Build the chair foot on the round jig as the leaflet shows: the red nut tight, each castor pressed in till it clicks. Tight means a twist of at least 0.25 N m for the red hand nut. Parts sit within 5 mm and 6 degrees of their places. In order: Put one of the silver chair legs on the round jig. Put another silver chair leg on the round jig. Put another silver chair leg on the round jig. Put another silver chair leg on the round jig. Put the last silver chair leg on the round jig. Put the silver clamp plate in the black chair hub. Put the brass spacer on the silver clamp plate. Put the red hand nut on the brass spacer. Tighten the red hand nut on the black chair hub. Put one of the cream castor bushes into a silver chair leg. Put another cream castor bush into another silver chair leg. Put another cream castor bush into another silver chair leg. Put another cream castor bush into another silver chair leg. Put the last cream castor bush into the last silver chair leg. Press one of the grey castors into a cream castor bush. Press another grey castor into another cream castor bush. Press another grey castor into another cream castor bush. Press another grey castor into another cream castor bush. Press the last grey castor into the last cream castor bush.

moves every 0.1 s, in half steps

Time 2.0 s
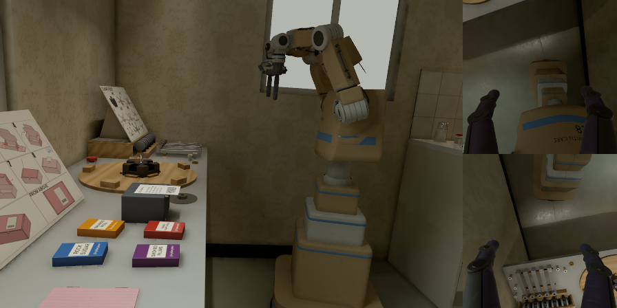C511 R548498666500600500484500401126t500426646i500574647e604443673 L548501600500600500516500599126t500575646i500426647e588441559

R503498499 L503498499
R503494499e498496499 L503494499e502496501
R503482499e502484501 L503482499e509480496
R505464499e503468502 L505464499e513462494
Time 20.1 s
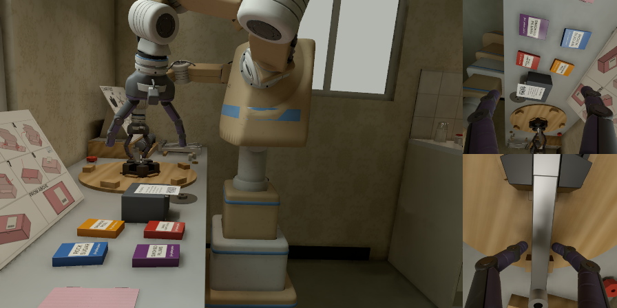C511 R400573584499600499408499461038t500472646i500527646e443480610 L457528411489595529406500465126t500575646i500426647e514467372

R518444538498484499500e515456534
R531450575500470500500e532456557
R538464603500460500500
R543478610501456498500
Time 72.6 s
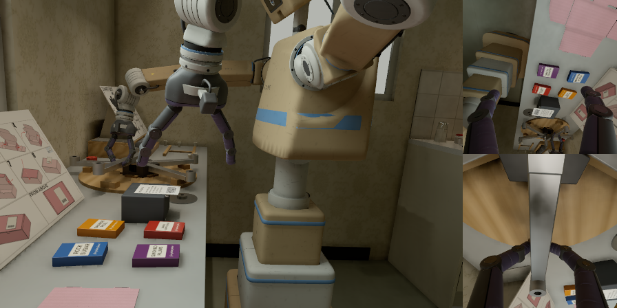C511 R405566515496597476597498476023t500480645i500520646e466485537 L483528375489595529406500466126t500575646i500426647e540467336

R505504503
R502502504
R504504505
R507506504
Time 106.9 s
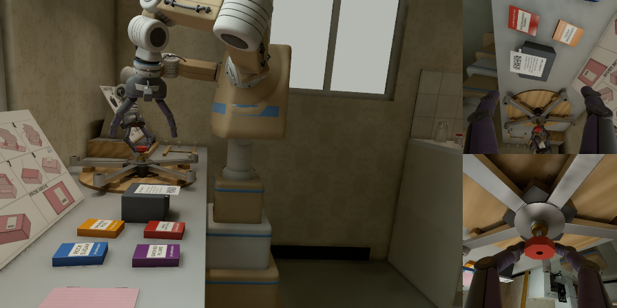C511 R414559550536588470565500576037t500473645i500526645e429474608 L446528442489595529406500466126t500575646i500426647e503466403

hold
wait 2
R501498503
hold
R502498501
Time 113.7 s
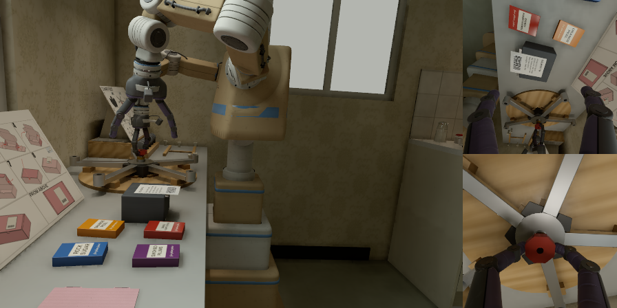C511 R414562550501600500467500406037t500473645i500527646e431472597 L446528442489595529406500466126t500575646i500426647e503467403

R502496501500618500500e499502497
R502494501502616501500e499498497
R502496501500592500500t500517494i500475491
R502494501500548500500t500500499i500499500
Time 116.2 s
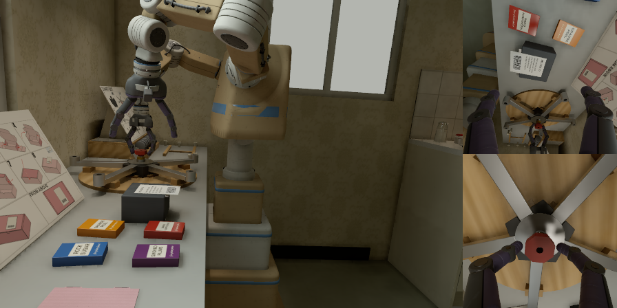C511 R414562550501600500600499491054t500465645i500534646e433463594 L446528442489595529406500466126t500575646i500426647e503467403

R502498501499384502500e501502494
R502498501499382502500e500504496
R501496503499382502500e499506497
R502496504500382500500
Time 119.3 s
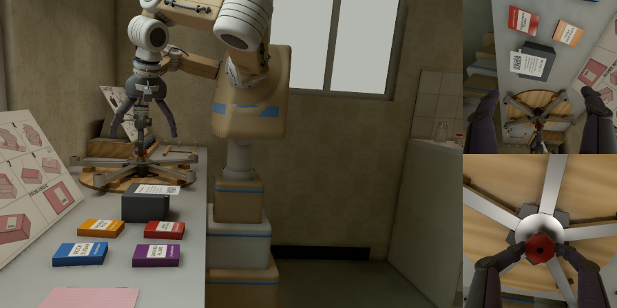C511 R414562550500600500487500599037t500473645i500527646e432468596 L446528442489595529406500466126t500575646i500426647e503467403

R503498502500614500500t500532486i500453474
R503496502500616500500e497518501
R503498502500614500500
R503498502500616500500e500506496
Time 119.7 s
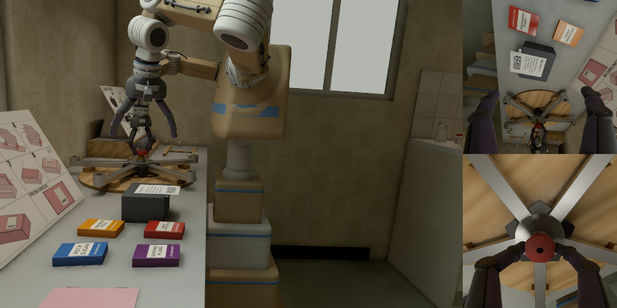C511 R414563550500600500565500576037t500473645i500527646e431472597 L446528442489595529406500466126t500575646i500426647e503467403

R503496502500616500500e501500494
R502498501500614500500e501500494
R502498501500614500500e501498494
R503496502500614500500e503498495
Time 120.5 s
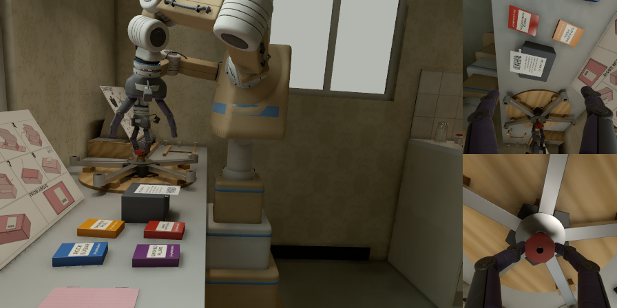C511 R414563550500600500569500428037t500473645i500527646e431472597 L446528442489595529406500466126t500575646i500426647e503467403

R502496501500618500500e499502497
R502498501500614500500e499502497
R502498501500614500500e499498497
R502496501500614500500e498502499
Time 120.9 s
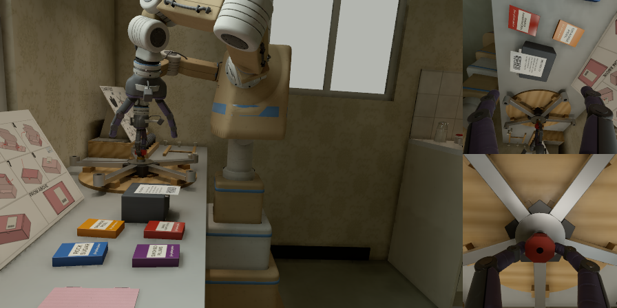C511 R414563550500600500492500400037t500473645i500527646e431472597 L446528442489595529406500466126t500575646i500426647e503466403

R502498501499616502500e501500498
R502498501499614502500e502496497
R502496501500606500500t500526490i500462483
R501498503500570500500t500509498i500486497
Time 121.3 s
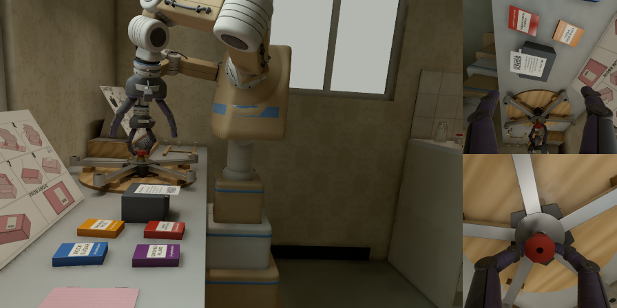C511 R414563550500600500422500437037t500473645i500527646e431472597 L446528442489595529406500466126t500575646i500426647e503467404

Rt500499500i500501500
Rt500497500i500503500
Rt500496500i500505500
Rt500494500i500506500
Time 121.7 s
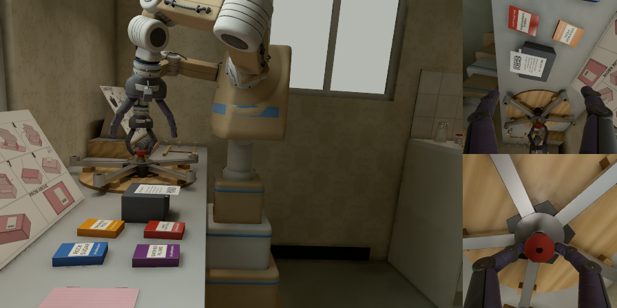C511 R414563550500600500415500448045t500469645i500530646e431473597 L446528442489595529406500466126t500575646i500426647e503467403

R503498502
Rt500498500
hold
hold
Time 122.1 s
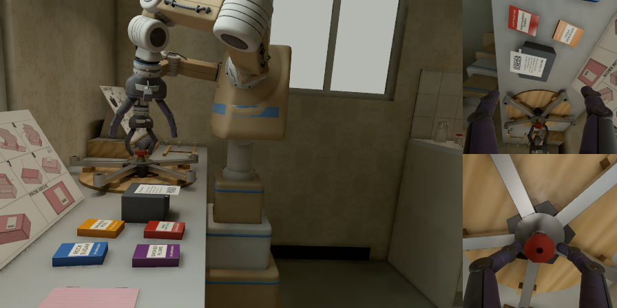C511 R414563550500600500415500447053t500465645i500534646e431473597 L446528442489595529406500466126t500575646i500426647e503467404

R502496504498454499500
R501496503498406499500e506478490
R501496503500386500500
R503498502500384500500
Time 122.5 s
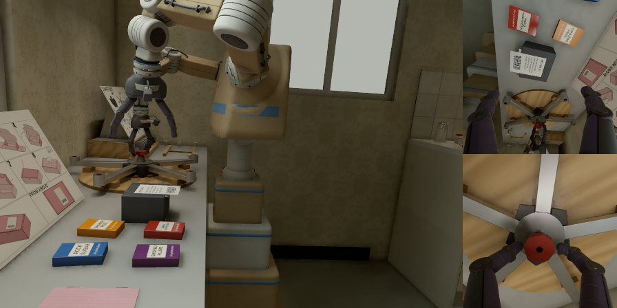C511 R414563550500600500463500407053t500465645i500534646e431469596 L446528442489595529406500466126t500575646i500426647e503466403

R503498502500386500500
R501496503499384502500e510472487
R502498501498384499500
R503498502500384500500
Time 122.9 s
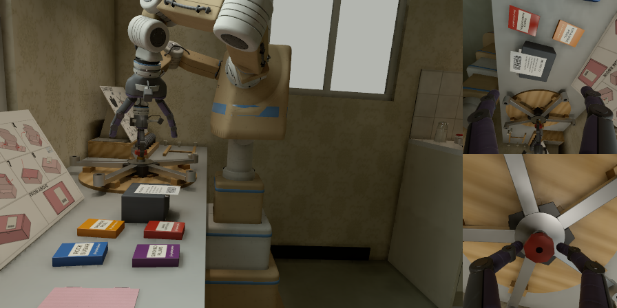C511 R414563550501600500546500411053t500465645i500534646e433464594 L446528442489595529406500466126t500575646i500426647e503467403

R502496504500386500500e503494495
R502496504500386500500
R502498501500386500500e499506497
R502498501499382502500
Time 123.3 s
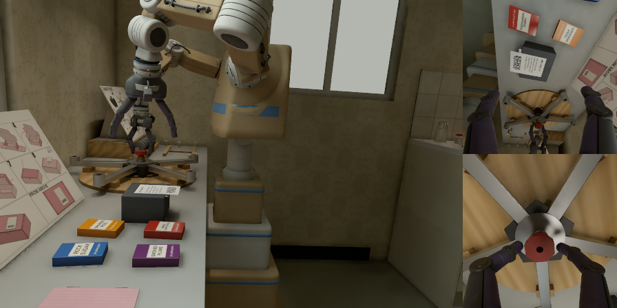C511 R414563550500600500597500475053t500465645i500534646e434463593 L446528442489595529406500466126t500575646i500426647e503466403

R502498504500382500500e498508499
R502496504500384500500
R502498501498384499500e499506497
R502498501499384502500e499506497
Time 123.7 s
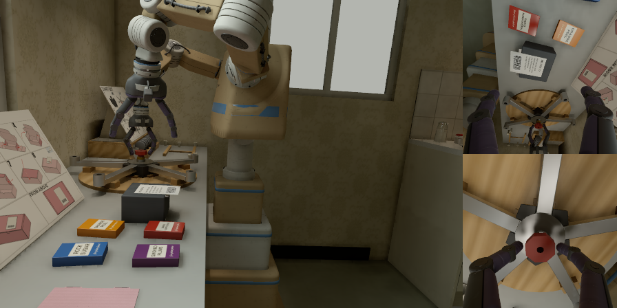C511 R414563550501600500583500556053t500465645i500534646e434463593 L446528442489595529406500466126t500575646i500426647e503466403

R502498504499384502500e499506497
R502496504500382500500e502498497
R503496502500384500500e500504496
R502498501500384500500e500504496
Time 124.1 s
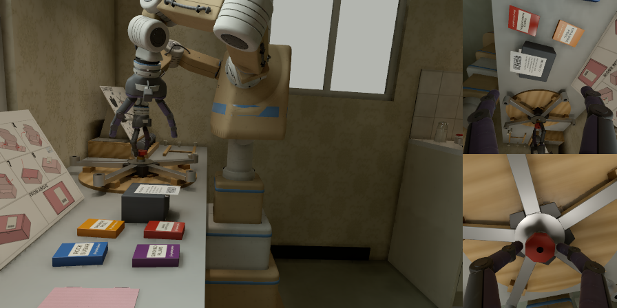C511 R414563550500600500512500599053t500465645i500534646e434463593 L446528442489595529406500466126t500575646i500426647e503467403

R501498503500384500500e499506497
R501498503500386500500
R503498502500382500500e502498497
R503496502498382499500
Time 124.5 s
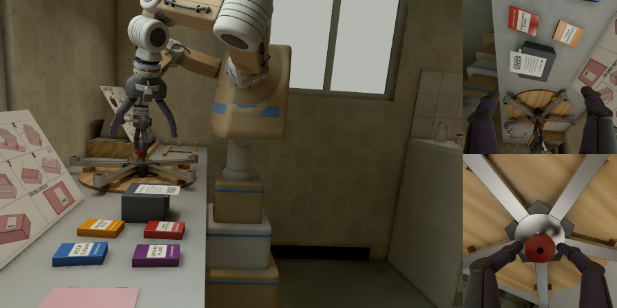C511 R414563550500600500434500575053t500465645i500534646e434462593 L446528442489595529406500466126t500575646i500426647e503467403

R502498504498384499500
R501498503499390502500t500505500i500494500
R502496501499432502500t500502500i500496499
R503496502t500514497i500479495
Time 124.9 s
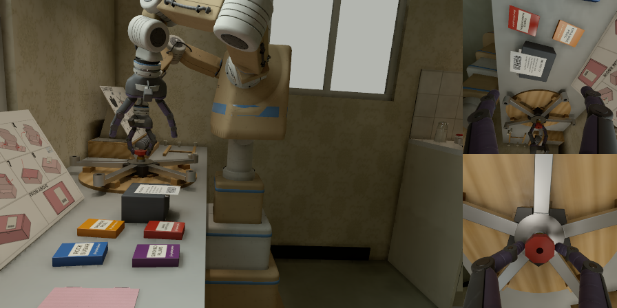C511 R414563550500600500403500522046t500468645i500530646e436459591 L446528442489595529406500466126t500575646i500426647e503467403

R502498504500496500500t500504500i500496500
Rt500499501i500500501
Rt500512497i500480495
Rt500526490i500462483
Rt500534485i500453474
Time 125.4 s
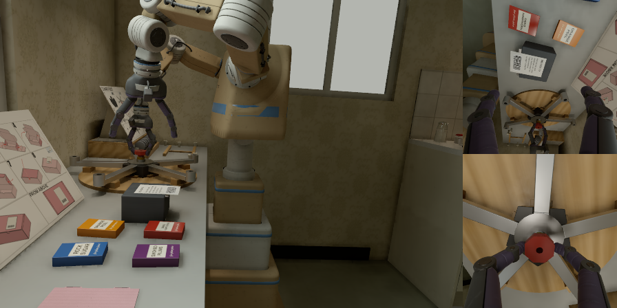C511 R414563550500600500402500522038t500472645i500526646e436459591 L446528442489595529406500466126t500575646i500426647e503466403

hold
Rt500534485i500453474
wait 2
R502498501500548500500
R502498501500594500500
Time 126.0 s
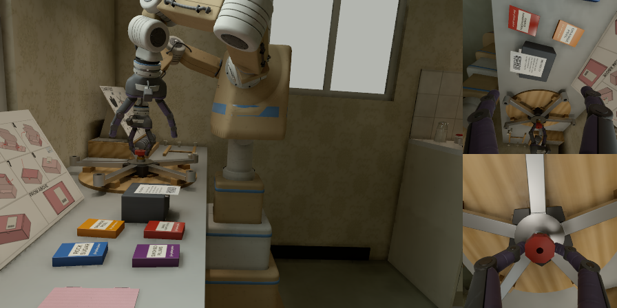C511 R414563550500600500410500543037t500473645i500527646e435460591 L446528442489595529406500466126t500575646i500426647e503467403

R502498501498614499500
R503498502500616500500
R503498502500616500500
R502498501500616500500
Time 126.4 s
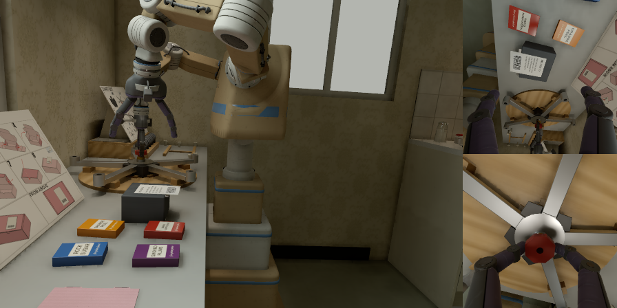C511 R414563550500600500472500596037t500473645i500527646e433465594 L446528442489595529406500466126t500575646i500426647e503467403

R502498501500614500500
R503498502500616500500
R503498502500614500500
R503498502500616500500
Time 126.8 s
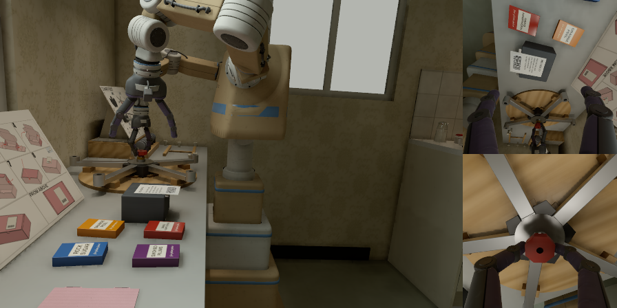C511 R414563550500600500553500585037t500473645i500527646e431470596 L446528442489595529406500466126t500575646i500426647e503467403

R502498501500616500500e499512497
R502498501500614500500e500500496
R502496501500616500500e499502497
R502498501500616500500e499504497
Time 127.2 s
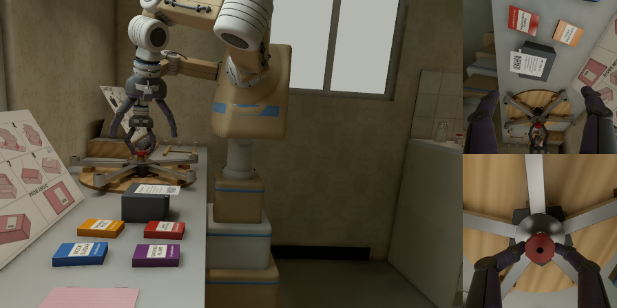C511 R414563550501600500598499517037t500473645i500527646e431472597 L446528442489595529406500466126t500575646i500426647e503466403

R502498501500614500500e503496495
R502496501500616500500
R502496501500614500500e499502497
R502498501500616500500e502496492
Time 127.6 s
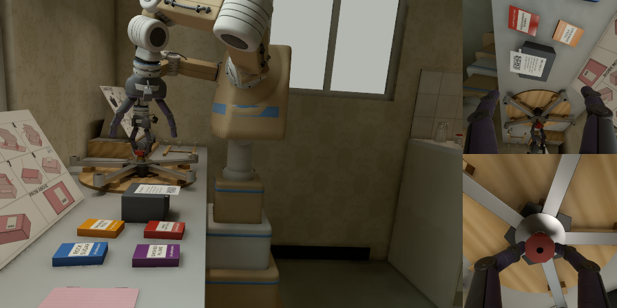C511 R414563550501600500579499438037t500473645i500527646e431472597 L446528442489595529406500466126t500575646i500426647e503467404

R502498501502614501500
R502496501500616500500e502500497
R502498501500616500500e499496497
R502498501500616500500e499500497
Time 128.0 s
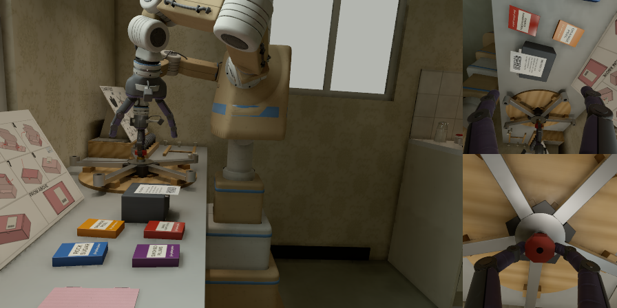C511 R414563550500600500505500400037t500473645i500527646e431472597 L446528442489595529406500466126t500575646i500426647e503467403

R502498501500614500500e499502497
R502498501500614500500e499500497
R501498503500616500500e502498497
R501498503500606500500t500525491i500462483
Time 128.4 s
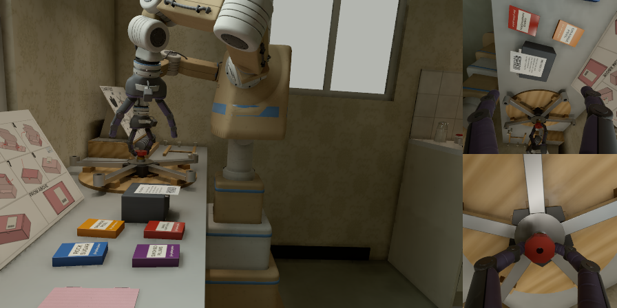C511 R414563550500600500430500428037t500473645i500527646e431472597 L447528442489595529406500466126t500575646i500426647e503467403

R501496503500568500500t500509498i500486497
R501498503500528500500t500499500i500501500
Rt500497500i500503500
Rt500496500i500505500
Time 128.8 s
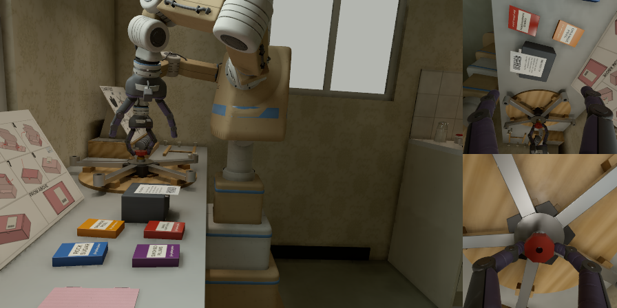C511 R413563550500600500416500445043t500469645i500529646e431473597 L446528442489595529406500466126t500575646i500426647e503467404

Rt500495500i500506500
Rt500495500
Rt500498501
hold
R503496502
hold
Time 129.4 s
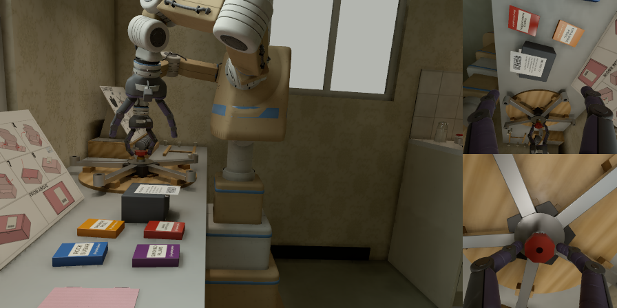C511 R414563550500600500417500445053t500465646i500534646e431473597 L446528442489595529406500466126t500575646i500426647e503467404

hold
hold
R502498504500452500500
R503498502500406500500
R502496501499386502500
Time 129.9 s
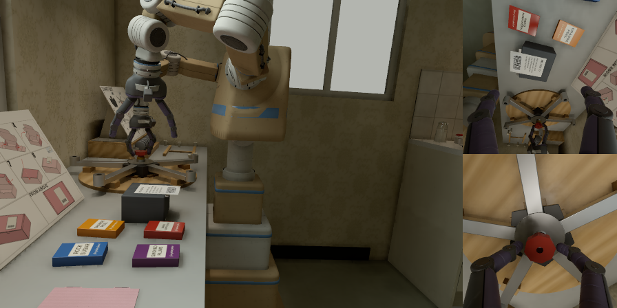C511 R414563550500600500439500420053t500465646i500534646e431472597 L446528442489595529406500466126t500575646i500426647e503467404

R502496501499386502500e508476486
R501498503500384500500
R503498502500384500500
R503498502500382500500e510474487
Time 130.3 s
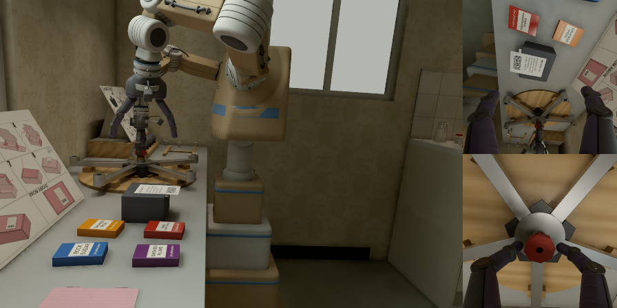C511 R414563550500600500519500402053t500465646i500534646e432467595 L446528442489595529406500466126t500575646i500426647e503467404

R502496504500384500500
R501496503500384500500e507486488
R502498501498384499500i500500501e502498497
R502498501500384500500e501500498
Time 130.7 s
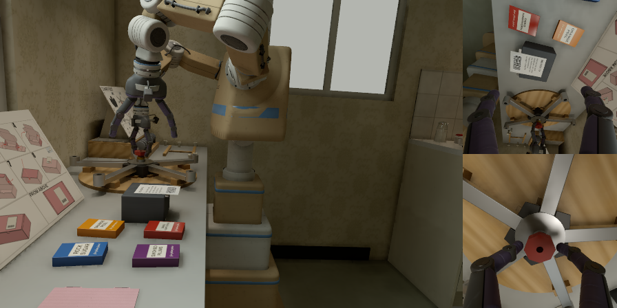C511 R414563550500600500586500449053t500465646i500534646e434463593 L446528442489595529406500466126t500575646i500426647e503467404

R502498504500384500500e500504496
R503496502500384500500e500504496
R503498502499384502500e499506497
R502498501499384502500e500500500
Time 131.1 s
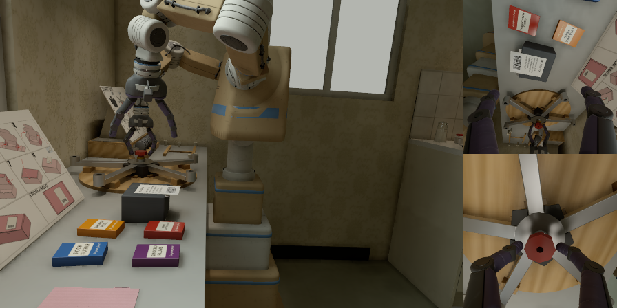C511 R414563550500600500595500531053t500465646i500534647e434463593 L446528442489595529406500466126t500575646i500426647e503467404

R502498504500384500500e503496495
R501496503500382500500e501502494
R503498502500384500500e498508499
R503498502500386500500e499506497
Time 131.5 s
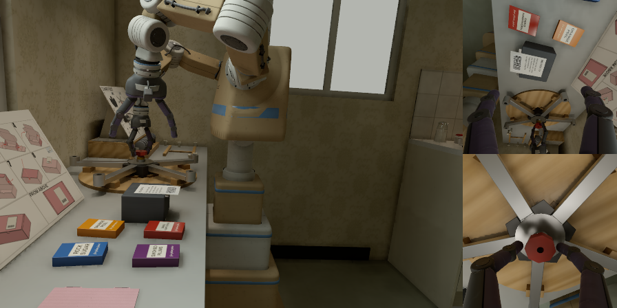C511 R414563550500600500540500592053t500465646i500534647e434463593 L446528442489595529406500466126t500575646i500426647e503467404

R502498504500384500500
R501496503499384502500e501498498
R502496501498384499500e497508501
R502498504500386500500e498506499
